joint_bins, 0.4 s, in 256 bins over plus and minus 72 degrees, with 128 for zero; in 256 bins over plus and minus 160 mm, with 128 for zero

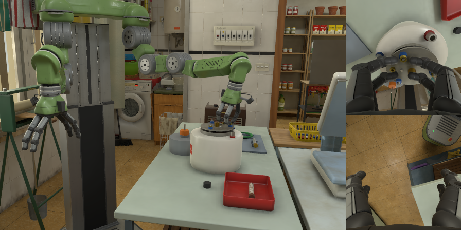R joints 23 0 73 42 64 -153 -71, 511 -379 207, 0 -1 -100, -38 92 -1, 126, tips 19 -86 139, 18 86 140, -18 86 139, -18 -86 139. L joints 12 39 44 15 127 140 -139, 611 306 190, -18 -5 -98, 28 -96 0, 20, tips 18 18 131, 18 -18 131, -18 -18 131, -18 18 131. Torso joints 760. Base. Camera 1479 -674 503, -76 61 -21, 62 78 1

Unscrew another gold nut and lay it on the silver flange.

128 128 128 128 128 128 128 255 128 128 128 128 128 128 128 128 128 128 128 128 128 129 128 127 128 128 127 32 128 125 128 128 130 128 128 130 128 128 126 128 128 128 128 128
